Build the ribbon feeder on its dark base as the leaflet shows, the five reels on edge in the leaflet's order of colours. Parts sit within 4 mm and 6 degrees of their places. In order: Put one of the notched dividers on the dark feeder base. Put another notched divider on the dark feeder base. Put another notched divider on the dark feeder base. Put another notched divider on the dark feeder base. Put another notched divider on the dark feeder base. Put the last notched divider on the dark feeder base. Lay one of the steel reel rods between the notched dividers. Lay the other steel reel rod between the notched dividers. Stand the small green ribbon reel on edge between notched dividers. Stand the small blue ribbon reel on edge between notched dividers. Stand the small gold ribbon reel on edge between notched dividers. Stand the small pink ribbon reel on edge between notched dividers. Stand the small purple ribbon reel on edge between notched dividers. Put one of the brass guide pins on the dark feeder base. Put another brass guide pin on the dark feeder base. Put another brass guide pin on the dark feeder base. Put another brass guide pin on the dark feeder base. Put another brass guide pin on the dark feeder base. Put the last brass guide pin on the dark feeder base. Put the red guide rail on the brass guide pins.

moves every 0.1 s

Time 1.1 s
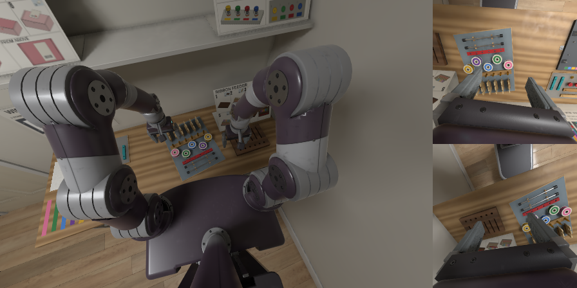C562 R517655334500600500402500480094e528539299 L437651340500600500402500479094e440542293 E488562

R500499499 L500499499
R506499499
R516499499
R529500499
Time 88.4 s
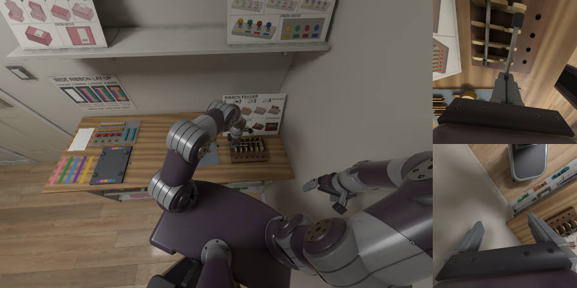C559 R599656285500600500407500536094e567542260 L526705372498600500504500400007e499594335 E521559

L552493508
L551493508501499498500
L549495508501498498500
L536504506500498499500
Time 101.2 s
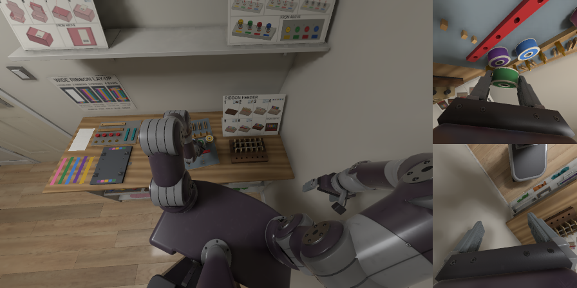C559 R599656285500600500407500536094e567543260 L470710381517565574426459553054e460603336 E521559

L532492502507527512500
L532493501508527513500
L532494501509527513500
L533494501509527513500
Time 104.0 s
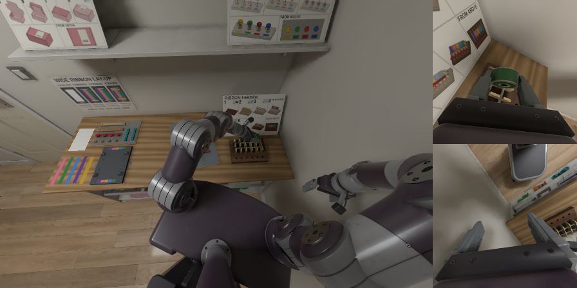C559 R599656285500600500407500536094e566543259 L563698383577563509522486403054e494609338 E521559

L521503499516519504500
L513511499510512502500
L506516499505506501500
L501515500
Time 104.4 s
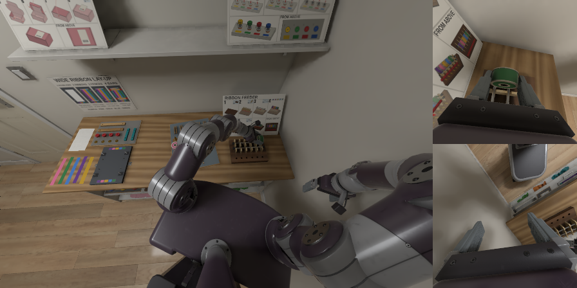C559 R599656285500600500407500536094e566543259 L568704383576565504505500400054e498616339 E521559

L498510500
L498504499
hold
hold
hold
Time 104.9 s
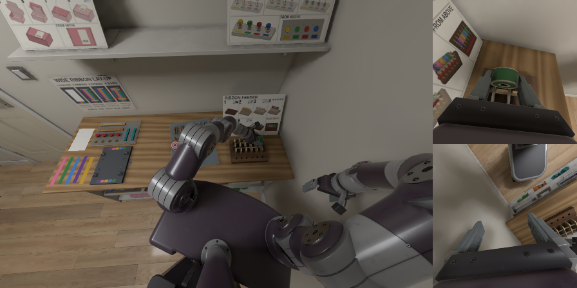C559 R599656285500600500407500536094e566543259 L568706383576565505506500400054e498618339 E521559

hold
L498499500
hold
L498499499
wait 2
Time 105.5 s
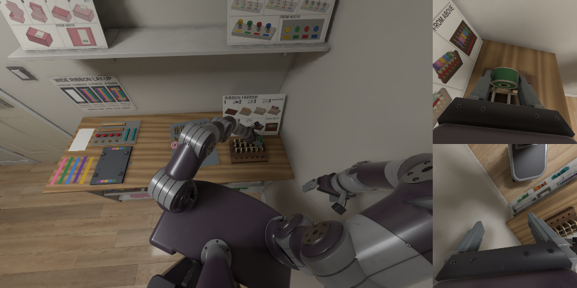C559 R599656285500600500407500536094e566543259 L568706383576565505506500400054e498618339 E521559

L500503498
L501507497
L501508498
L499509499
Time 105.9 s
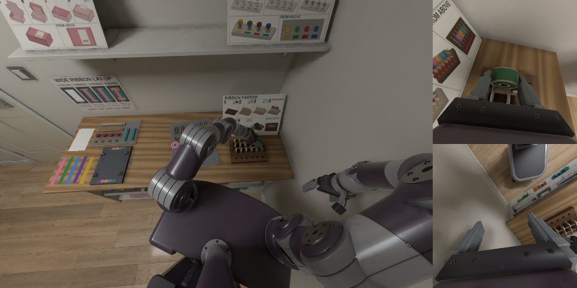C559 R599656285500600500407500536094e566543259 L568708382576565504506500400054e498621339 E521559

L499511499500499500500
L499512499
L499507500
hold
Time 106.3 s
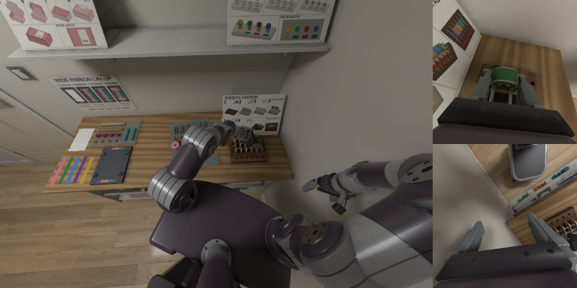C559 R599656285500600500407500536094e566543259 L569713382576565505506500400054e498625339 E521559

hold
hold
L499500498500500500512
hold
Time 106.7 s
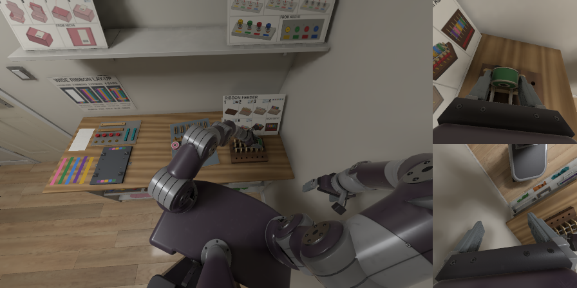C559 R599656285500600500407500536094e566543260 L568713382576565505507500400057e498626339 E521559

hold
hold
L499497500
L499488500
L499476499
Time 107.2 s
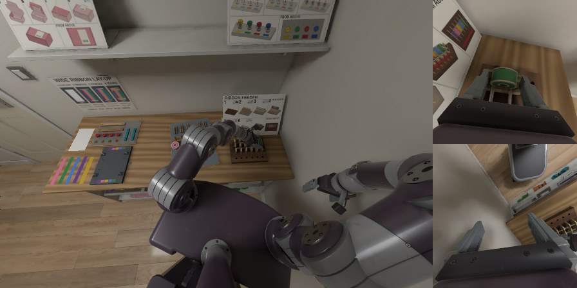C559 R599656285500600500407500536094e566543259 L568711382576565505507500400066e498623339 E521559

L498468499
L494465500499500501500
L479474501498497504500
L462486502498493508500
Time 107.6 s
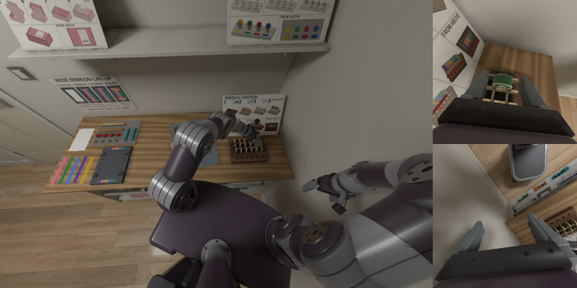C559 R599657285500600500407500536094e566543260 L564698383574567506509499400066e496609339 E521559

L451497503497492510500
L445504503497491511500
L445507503497490511500
L445508503497490511500
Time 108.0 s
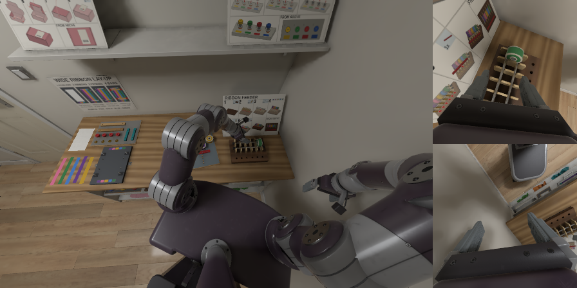C559 R599656285500600500407500536094e566543260 L545699384564576513522498402066e488599339 E521559

L445509502496490512500
L444510502496490512500
L447510502497491511500
L451510502498492510500
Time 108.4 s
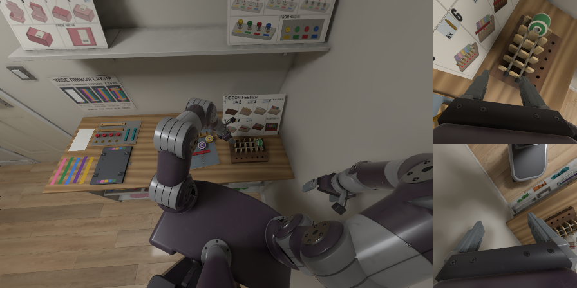C559 R599656285500600500407500536094e566543260 L518703386546587517538498408066e480594341 E521559

L463509501498493508500
L476507500498495506500
L488504500
L496501499
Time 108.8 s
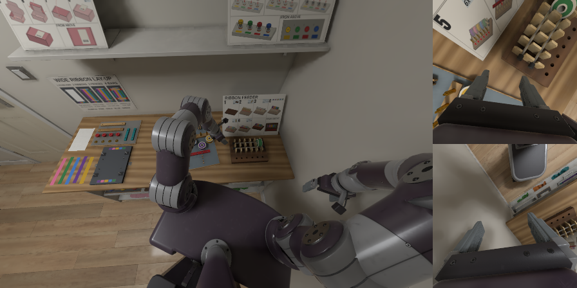C559 R599656285500600500407500536094e567543259 L507707386538591518545499411066e477594342 E521559

L499499499
hold
hold
L499499500500499500500
L498499501499495500500
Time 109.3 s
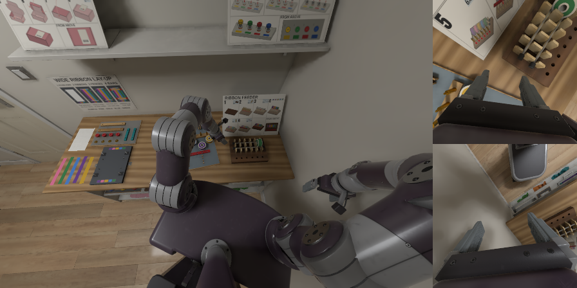C559 R599656285500600500407500536094e566543260 L506707387537591519545499411066e477594343 E521559

L497499502498491499500
L496499502496486498500e499500499
L494499503495481498500e498500499
L492499505494476497500e498499500
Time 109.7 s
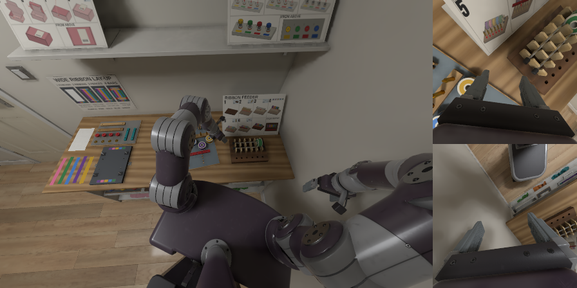C559 R599656285500600500407500536094e566543259 L504706388535591522567492426066e476593342 E521559

L490499507493472497500e498499501
L489499507492468496500e499500501
L487499508492463495500e497499500
L485499508491459493500e497499500
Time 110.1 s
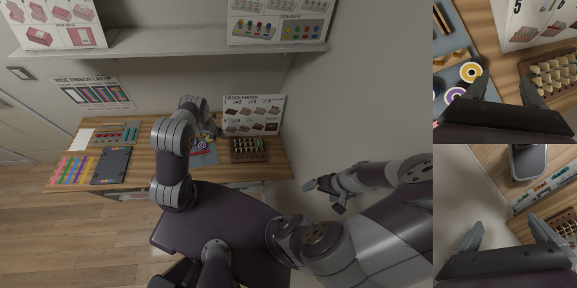C559 R599656285500600500407500536094e566543259 L500707391530592526591481463066e475593343 E521559

L484498508491456492500e496499501
L482498507491453492500e497499500
L481499506491451491500e497499500
L480499506492448490500e497499501
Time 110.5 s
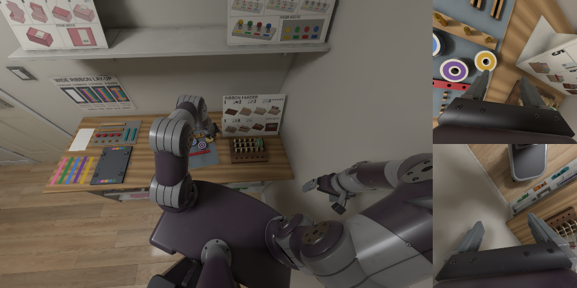C559 R599657285500600500407500536094e567544260 L491707396520592533583466544066e473593343 E521559

Re501500501 L478499505492446489500e497497502
L477499504493445488500e497498501
L477498503494444488500
L477498502495443488500
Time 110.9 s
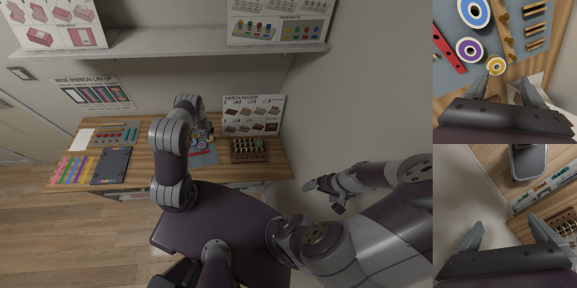C559 R599657285500600500407500536094e567544260 L482706397510593536524463590066e471592343 E521559

L477499500496443488500
L476498499498443488500e496499499
L477498497499445488500e496499500
L478498496500447489500e496498501
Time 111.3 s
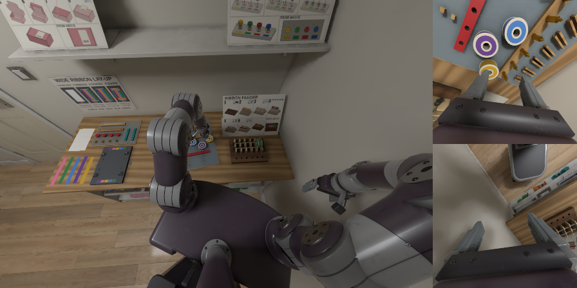C559 R599657285500600500407500536094e567544260 L471706397496594535432472568066e470591344 E521559

Re501501501 L478498495501447490500e497497503
L480498494502449490500e497498501
L481498493503452491500e497499500
Re500501500 L483498492504456492500e498498502
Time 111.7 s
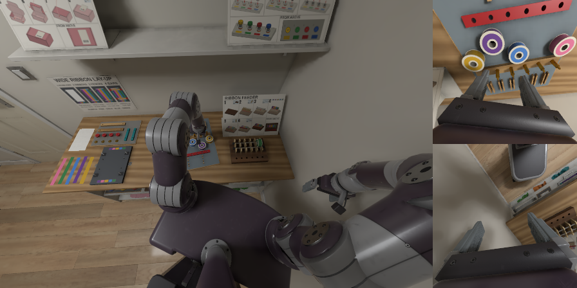C559 R599657285500600500407500536094e566544259 L463705395486594531402483508066e468590344 E521559

L484498493504459493500e498498502
L486499492503463494500e498500501
L488498493504467495500e498499500
L490498494504471496500e499499500
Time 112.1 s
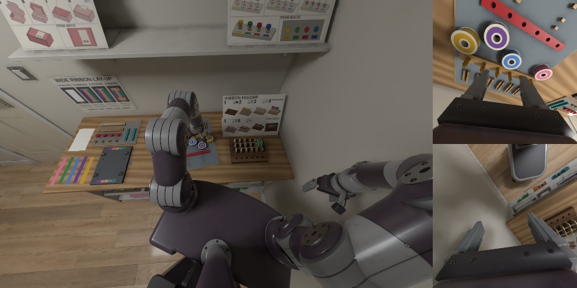C559 R599657285500600500407500536094e566544259 L456705392478594526415495447066e467590344 E521559

L491498494503476497500e498499501
Re501500501 L493498495503481498500e499498502
L495499496502485498500
L497499496501491499500
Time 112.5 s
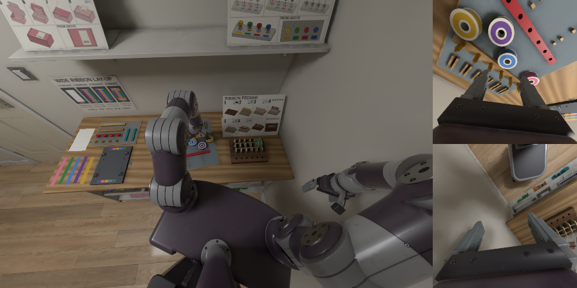C559 R599657285500600500407500536094e567544260 L453705390475594523433500426066e466589345 E521559

L498499497501496500500
hold
hold
hold
L500499500
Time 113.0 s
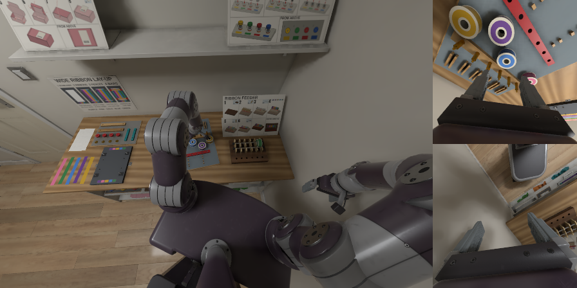C559 R599657285500600500407500536094e567544260 L453705390474594523434500425066e466589344 E521559

Re495505497
L499503499502500502500
L498508499504500505500
L498512501507500508500
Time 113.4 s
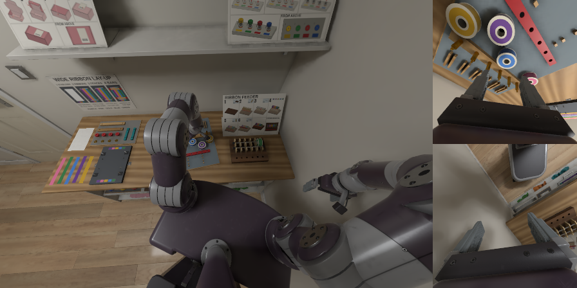C559 R599655285500600500407500536094e565544258 L453705390471592526434500425066e467591342 E521559

L498515501509500511500
L498516501510500512500
L498515501510500511500
L498512501509501508500
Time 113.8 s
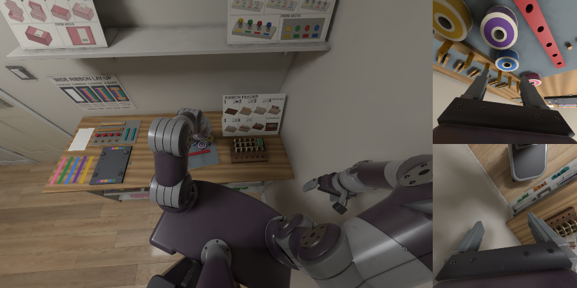C559 R599656285500600500407500536094e565544259 L452712391456582538434500424066e472604337 E521559

L499507500506501506500
L499503499504500503500
L500501499502500501500
hold
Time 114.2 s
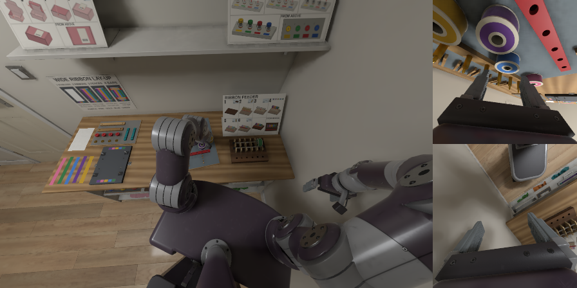C559 R599656285500600500407500536094e565544259 L452715392452577543434501425066e473609335 E521559

hold
L498506499500500501500
L498513499
L499516499
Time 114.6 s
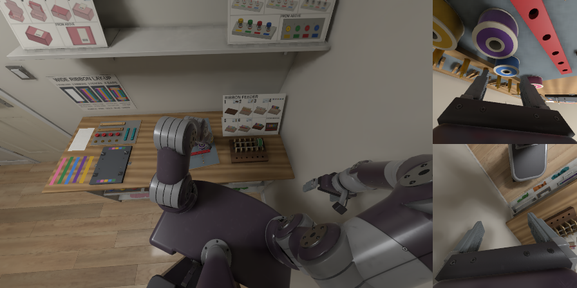C559 R599656285500600500407500536094e565544259 L451718392451576543434500425066e473612335 E521559

L499516499501500500500
L499513498
L500509498
L500504499
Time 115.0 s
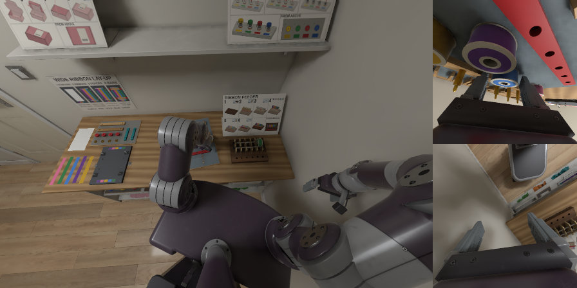C559 R599656285500600500407500536094e565544259 L451724391451576543434500425066e474618335 E521559

hold
hold
L500499500500500500460
L500499499500500500460
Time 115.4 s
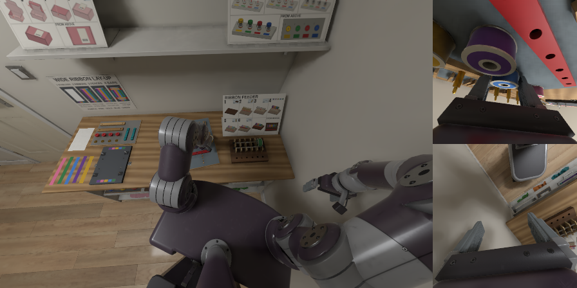C559 R599656285500600500407500536094e565544259 L451724391451576543434500425055e474619335 E521559

L500499499500500500460
L500499499500500500490
L500497499500500500490
L500488499500500500490
L503478499499499499500
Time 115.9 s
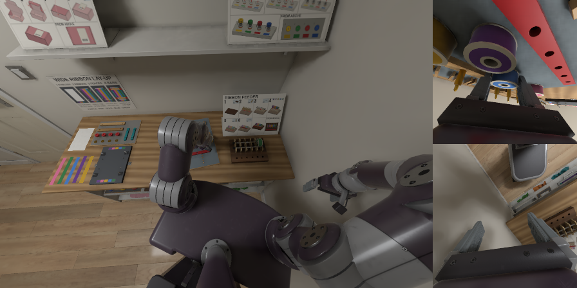C559 R599656285500600500407500536094e565544258 L452722391451576543434500425054e474617335 E521559

L516475497496496497500
L531476495492492495500
L542481494488489493500
L549487493486488491500
